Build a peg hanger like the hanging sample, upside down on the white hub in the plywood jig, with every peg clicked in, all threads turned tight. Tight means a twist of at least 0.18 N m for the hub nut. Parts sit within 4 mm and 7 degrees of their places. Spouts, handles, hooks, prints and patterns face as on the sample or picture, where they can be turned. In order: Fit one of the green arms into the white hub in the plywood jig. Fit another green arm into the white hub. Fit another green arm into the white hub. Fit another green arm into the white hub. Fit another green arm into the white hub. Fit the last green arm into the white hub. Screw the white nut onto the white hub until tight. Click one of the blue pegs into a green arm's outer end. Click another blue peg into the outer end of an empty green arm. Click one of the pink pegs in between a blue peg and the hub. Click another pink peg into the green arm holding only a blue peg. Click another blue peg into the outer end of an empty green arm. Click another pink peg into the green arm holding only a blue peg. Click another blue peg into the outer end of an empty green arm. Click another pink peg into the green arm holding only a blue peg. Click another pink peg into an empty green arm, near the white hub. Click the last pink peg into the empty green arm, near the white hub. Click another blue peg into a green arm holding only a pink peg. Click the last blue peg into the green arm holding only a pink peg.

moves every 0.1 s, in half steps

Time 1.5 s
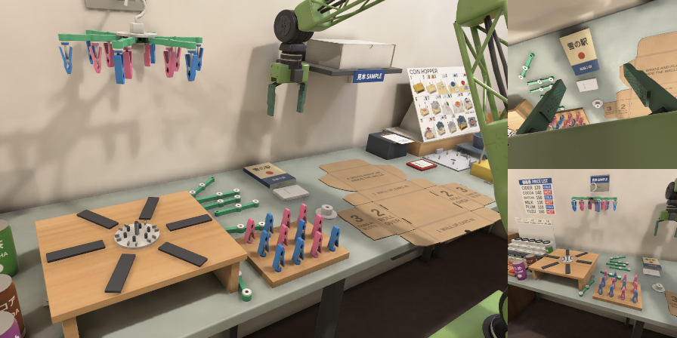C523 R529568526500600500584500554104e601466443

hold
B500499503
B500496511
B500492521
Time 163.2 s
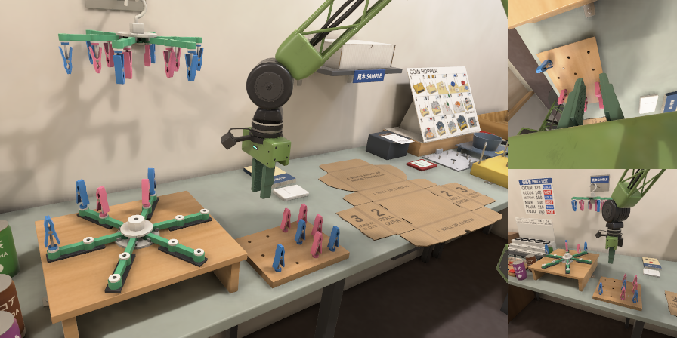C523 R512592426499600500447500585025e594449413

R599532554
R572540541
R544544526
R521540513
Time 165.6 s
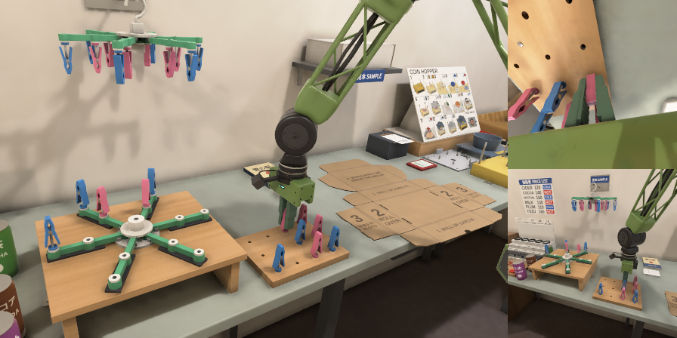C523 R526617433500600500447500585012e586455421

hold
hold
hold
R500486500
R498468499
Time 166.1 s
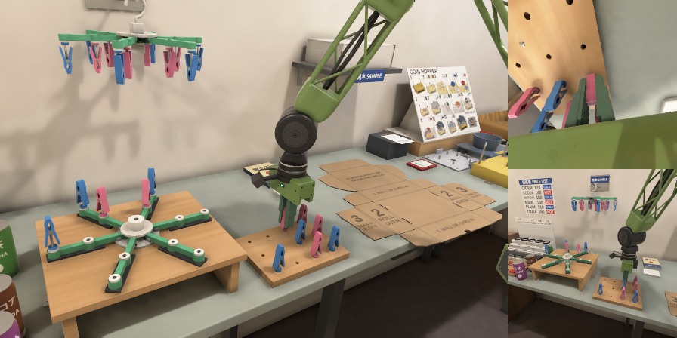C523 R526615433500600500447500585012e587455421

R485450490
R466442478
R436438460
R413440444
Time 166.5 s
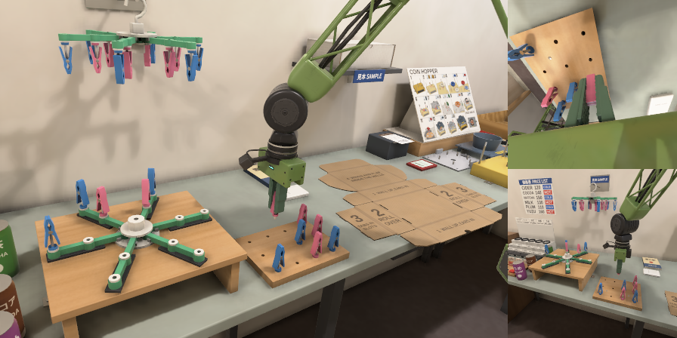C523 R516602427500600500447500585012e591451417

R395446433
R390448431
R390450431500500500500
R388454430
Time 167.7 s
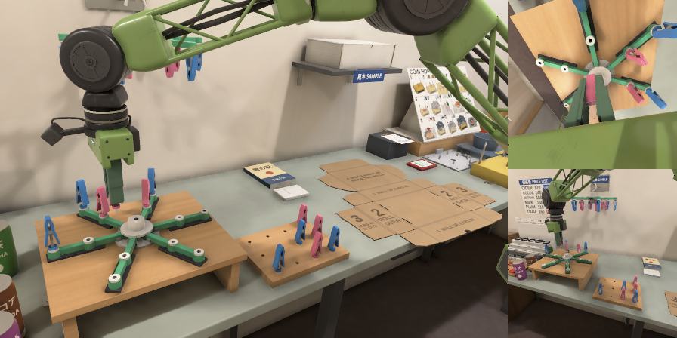C523 R441579386501600500447500584012e555485393

R419520466
R449534478
R476536490
R492532499
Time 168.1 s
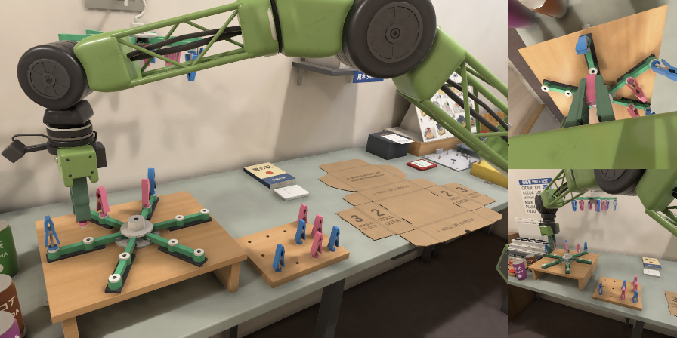C523 R431586382500600500447500584012e544500390

R500516500
R500504500
hold
hold
hold
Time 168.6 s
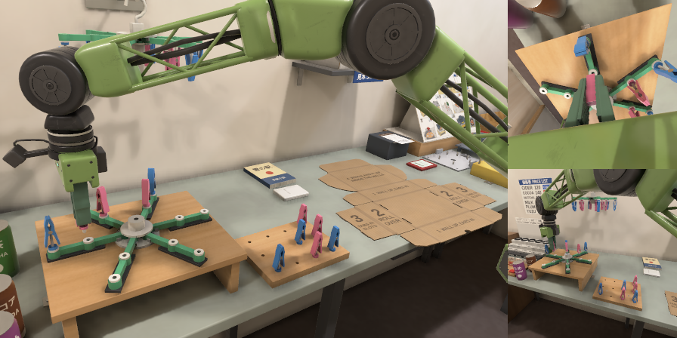C523 R431587382500600500447500585012e544500390

R503510503
R505518504
R503520503
R502520501
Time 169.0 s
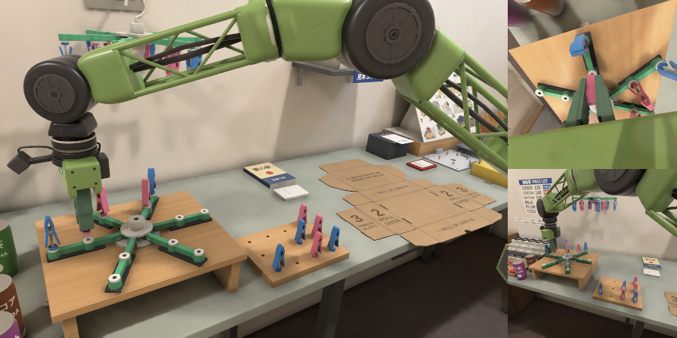C523 R432591382500600500447500585012e544500390

R500522500
R500522500
R500526500
R500528500
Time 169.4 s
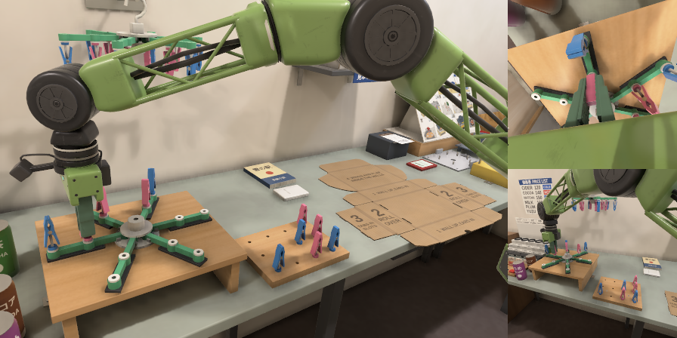C523 R432594382500600500447500585012e544501390

R500524500
R500518500
R500510500
R500500500
hold
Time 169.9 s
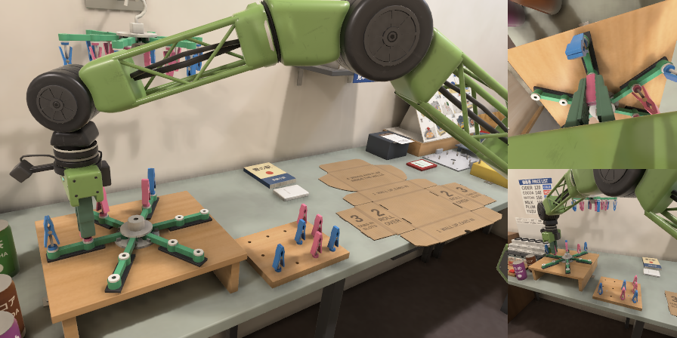C523 R432594382500600500447500585012e544501390

R500498500
R500498500500498500500
hold
hold
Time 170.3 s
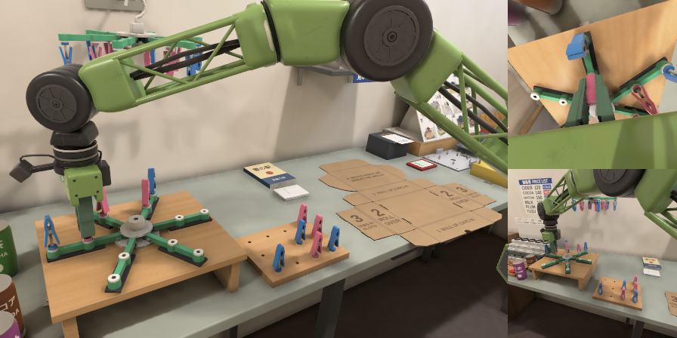C523 R432594382500600500446500584012e544501390

R500500500500500500510
hold
hold
hold
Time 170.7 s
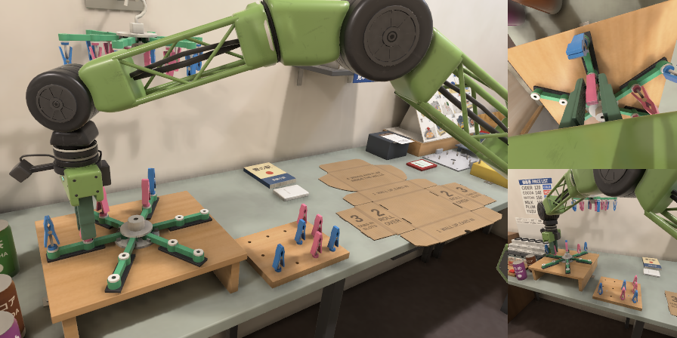C523 R432593382500600500446500584022e544501390

hold
hold
R500486500
R500470500
R500450500
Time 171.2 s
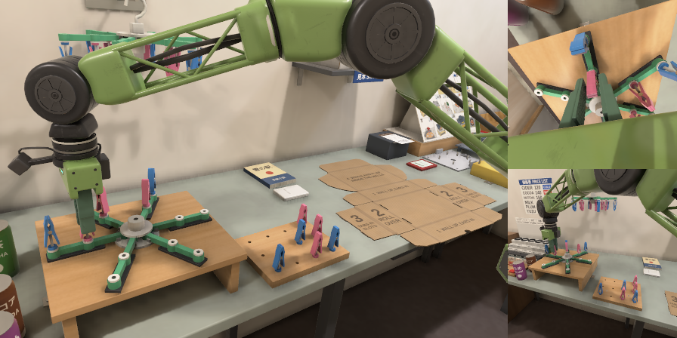C523 R432589382500600500446500584022e544500390

R500438500
R512438503
R528450507500502500500
R558474512
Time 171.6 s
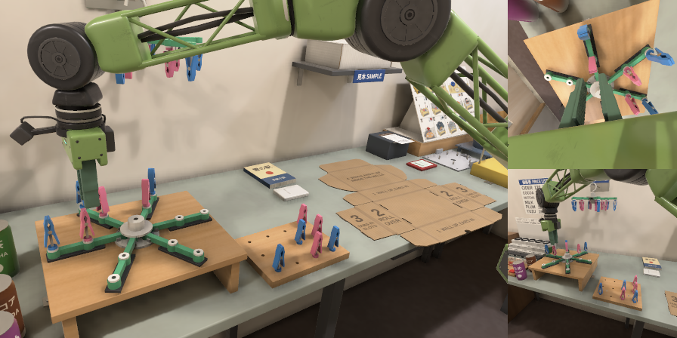C523 R436578383500600500447500585022e548494391

R587492515
R609508517
R621518520500500500503
R627524522
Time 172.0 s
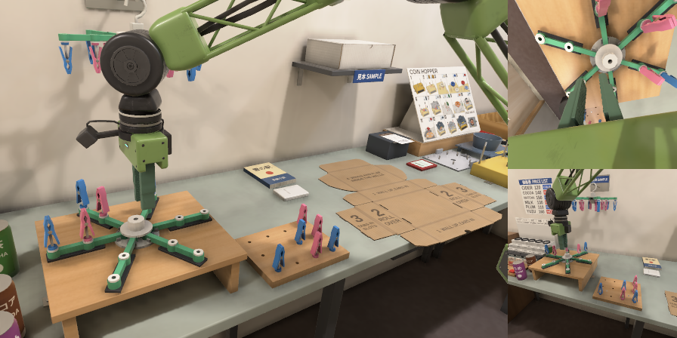C523 R460580387499600500447500585025e564474393

R629526521
R629528521
R629528521
R629528523501502498500
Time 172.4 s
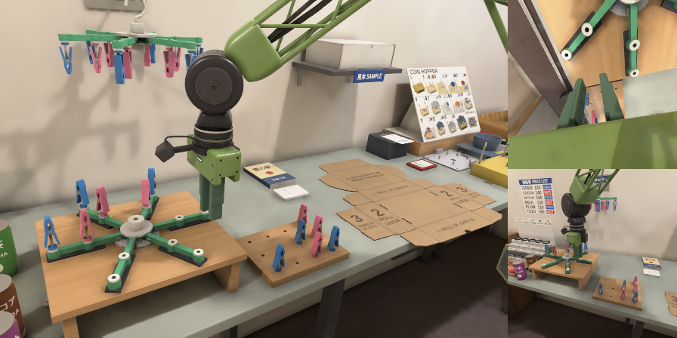C523 R488586392499600500447500585025e581458396

R627532522
R622534523
R615538520
R587544515
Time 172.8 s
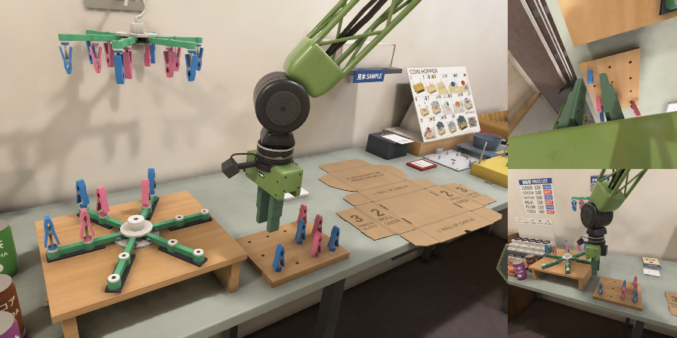C523 R514594396499600500447499585025e594449398

R556548509
R528544505
R510532502
R500518500
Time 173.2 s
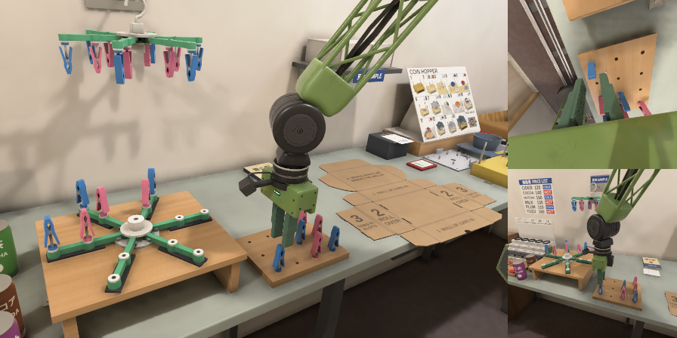C523 R519603397500600500447500585025e593449398

hold
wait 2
R500500500
R500506500
R500518500
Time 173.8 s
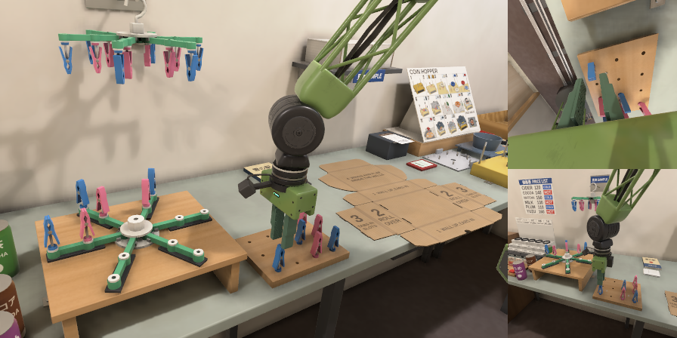C523 R519603397500600500447500585025e592450398

R500534500
R500552500
R500556500
R498546499
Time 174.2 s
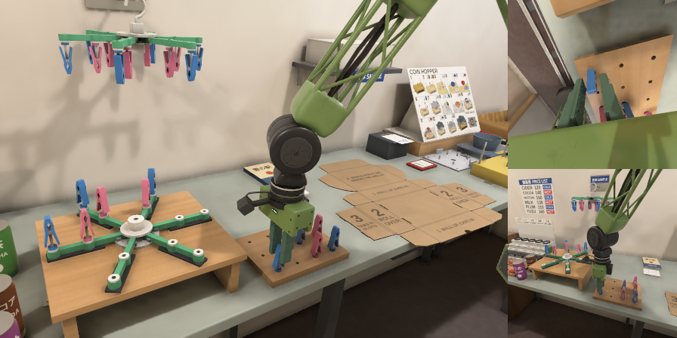C523 R519613397500600500447500585025e585455398

R501528498
hold
R500502500
R499500502500500500475
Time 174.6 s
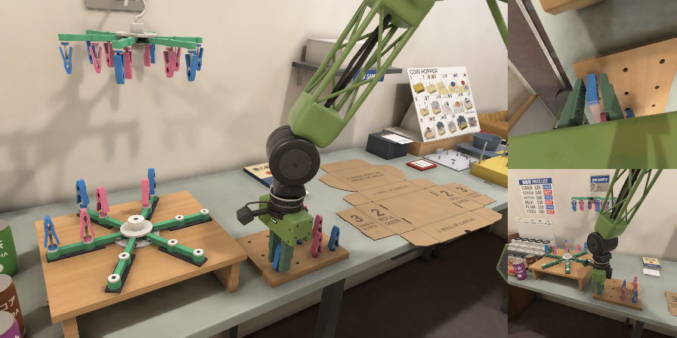C523 R519617397500600500447500585025e583457398

hold
hold
hold
hold
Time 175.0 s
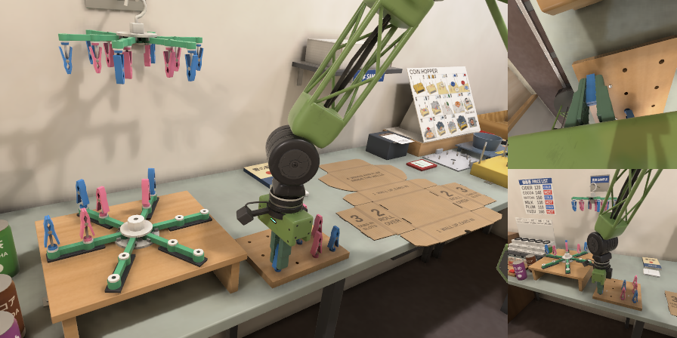C523 R519617397500600500447500585012e583457398

hold
hold
hold
R500488500
R499472497
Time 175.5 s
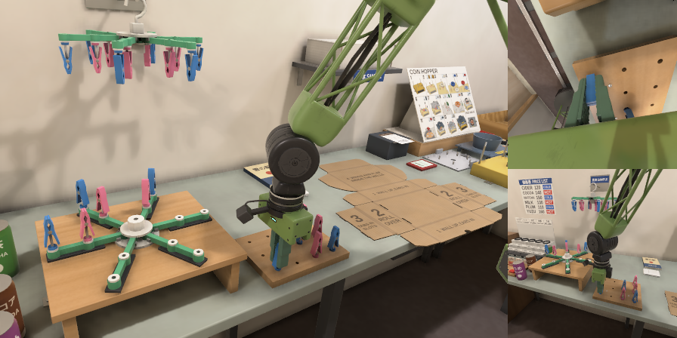C523 R519615397500600500447500585012e583456398

R491446494500494500500
R479428487500486500500
R456414474501474498500
R436410462501464498500
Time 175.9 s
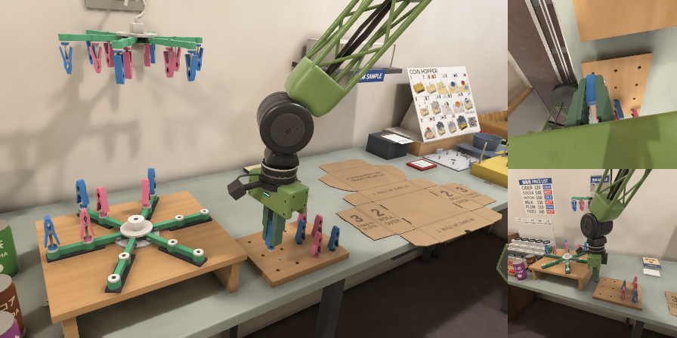C523 R512599393501600501436500577012e590451397

R418420452501458498500
R408436449500454500500
R398456442500454500500
R393468438500456500500
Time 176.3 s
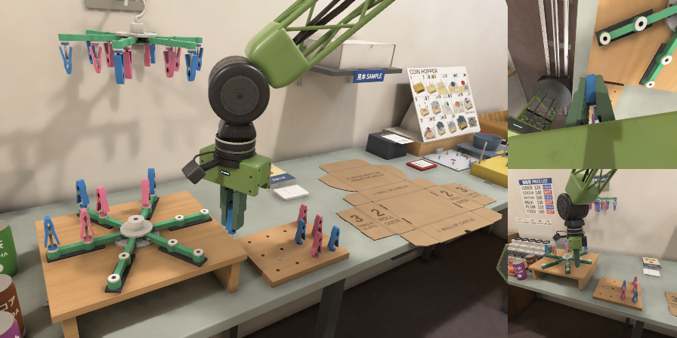C523 R492586381501600501414500552012e586454391

R390476435499456502500
R390480435497454501500
R390482435497454501500
R390488435499456502500
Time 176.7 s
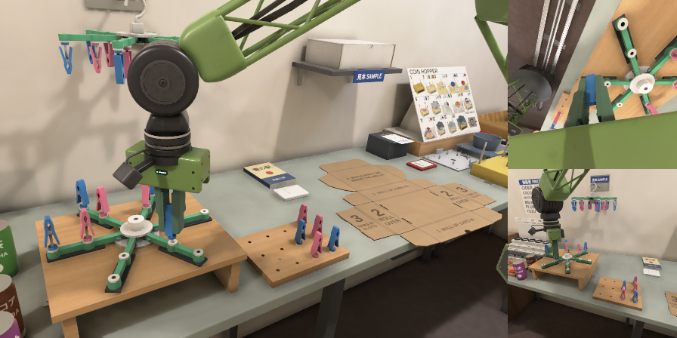C523 R469581368501600500402501520012e573466384

R401494441499460502500
R416504452499466502500
R440520466499476502500
R465530480499486502500
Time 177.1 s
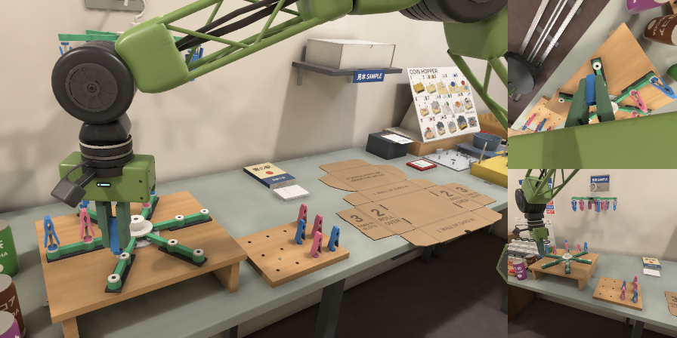C523 R453583358500600501400501498012e561480378

R484530492499494502500
R494526498
R500516500
hold
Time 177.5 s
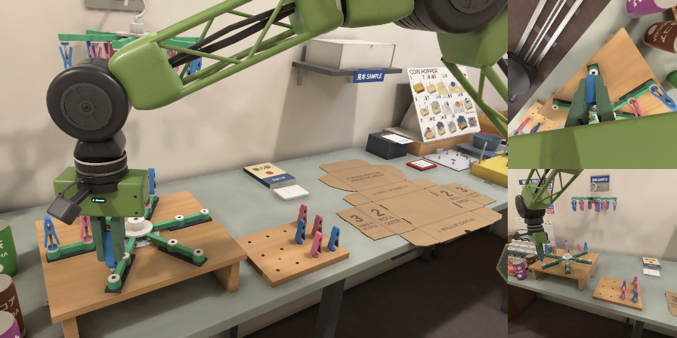C523 R452587358500600500400500496012e558483377

hold
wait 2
R499508504
R497518507
R498522506
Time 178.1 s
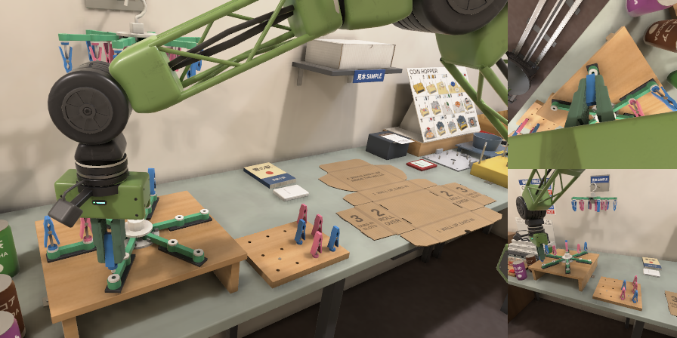C523 R451589358500600500400500496012e558484377

R499520502
R500520500
R499524502
R500526500
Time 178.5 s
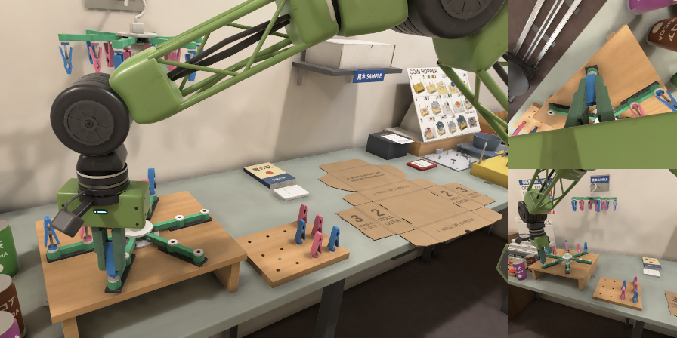C523 R451592359500600500400500496012e557485377

R500528500
R500528500
R500524500
R500508500
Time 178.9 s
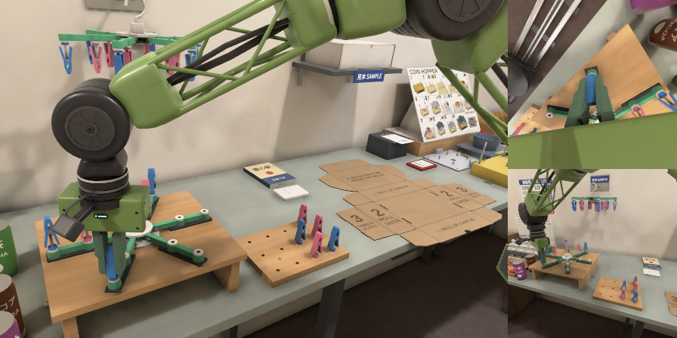C523 R451594359500600500400500497012e556486377

R500500500
R500498500
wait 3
R500498500
hold
R500498500
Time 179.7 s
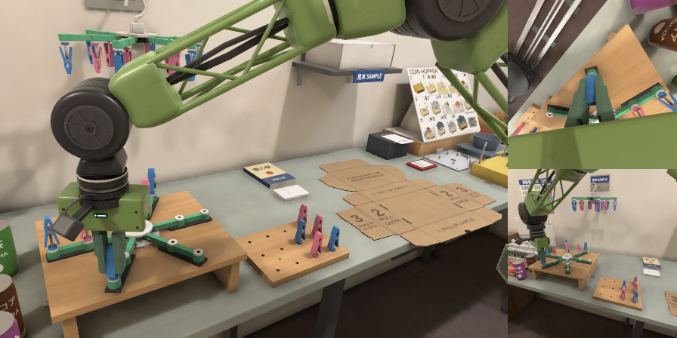C523 R451593359500600500400500497012e556486377

R500498500
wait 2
R500500500500502500510
hold
R500500500500500500500
